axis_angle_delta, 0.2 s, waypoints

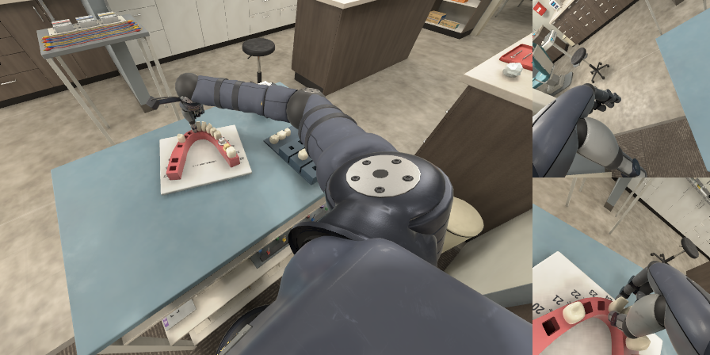R 684 -383 68, 0 0 -100, 90 -43 0, 5, tips 16 33 124, 16 60 125, 6 45 62, -10 43 56, -22 42 51. L 460 240 310, 0 0 -100, -100 0 0, 96, tips 15 12 123, 21 -106 124, 4 -106 125, -13 -107 122, -28 -104 102. Base. Head -52 52. Camera 97 -59 564, 38 -48 -79, -78 -62 0

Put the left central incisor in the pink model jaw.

right position: 0.0 0.0 -0.1; rotation: -0.54 0.23 0.81 0.6; gripper: 0.4; thumb: 0.0 -0.2 0.0; index: 0.0 0.1 0.0; middle: 0.0 0.0 0.0; ring: 0.0 0.0 0.0; little: 0.0 0.0 0.0
left position: 0.1 -0.1 0.0
base: 0.0 0.0 0.0
